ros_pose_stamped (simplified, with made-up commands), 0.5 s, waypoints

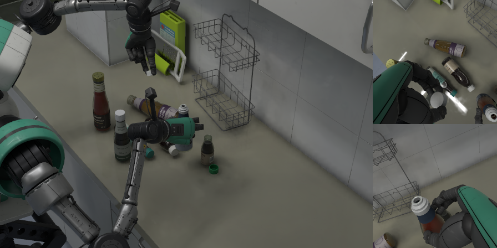R 539 -189 174, 47 66 -59, 81 -58 -1, 35, tips 15 26 124, 24 74 125, 7 77 125, -10 42 56, -22 42 51. L 509 -74 312, -6 -46 -89, -26 -85 45, 22, tips 16 -26 124, 24 -63 126, 6 -64 125, -10 -43 56, -22 -41 51. Camera -303 -1362 1287, 47 64 -61, 81 -58 1
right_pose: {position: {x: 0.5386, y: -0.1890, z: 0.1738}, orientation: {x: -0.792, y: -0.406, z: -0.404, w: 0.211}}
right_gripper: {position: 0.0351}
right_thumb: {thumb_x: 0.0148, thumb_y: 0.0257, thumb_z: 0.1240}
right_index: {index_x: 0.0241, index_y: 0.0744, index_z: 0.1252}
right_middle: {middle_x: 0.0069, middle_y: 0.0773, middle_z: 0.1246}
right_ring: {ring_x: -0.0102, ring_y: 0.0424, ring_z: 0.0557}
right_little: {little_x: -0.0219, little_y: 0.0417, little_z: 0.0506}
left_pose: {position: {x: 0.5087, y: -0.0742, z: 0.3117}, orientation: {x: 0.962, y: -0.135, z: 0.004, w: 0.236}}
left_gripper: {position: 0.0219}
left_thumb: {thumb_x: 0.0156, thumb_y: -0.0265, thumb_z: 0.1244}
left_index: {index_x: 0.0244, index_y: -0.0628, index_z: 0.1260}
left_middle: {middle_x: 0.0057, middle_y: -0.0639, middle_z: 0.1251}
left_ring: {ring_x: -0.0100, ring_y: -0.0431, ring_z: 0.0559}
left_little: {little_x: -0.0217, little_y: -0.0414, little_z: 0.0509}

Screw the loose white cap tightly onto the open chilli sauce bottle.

right_pose: {position: {x: 0.5474, y: -0.0762, z: 0.1954}, orientation: {x: -0.835, y: -0.311, z: -0.424, w: 0.163}}
right_gripper: {position: 0.0207}
right_thumb: {thumb_x: 0.0219, thumb_y: 0.0668, thumb_z: 0.1050}
right_index: {index_x: 0.0218, index_y: 0.0525, index_z: 0.1191}
right_middle: {middle_x: 0.0060, middle_y: 0.0572, middle_z: 0.1177}
right_ring: {ring_x: -0.0104, ring_y: 0.0426, ring_z: 0.0556}
right_little: {little_x: -0.0213, little_y: 0.0413, little_z: 0.0514}
left_pose: {position: {x: 0.5257, y: -0.0393, z: 0.3146}, orientation: {x: 0.987, y: -0.150, z: 0.001, w: 0.057}}
left_gripper: {position: 0.0078}
left_thumb: {thumb_x: 0.0164, thumb_y: -0.0393, thumb_z: 0.1215}
left_index: {index_x: 0.0229, index_y: -0.0558, index_z: 0.1239}
left_middle: {middle_x: 0.0063, middle_y: -0.0583, middle_z: 0.1232}
left_ring: {ring_x: -0.0099, ring_y: -0.0426, ring_z: 0.0560}
left_little: {little_x: -0.0213, little_y: -0.0412, little_z: 0.0511}
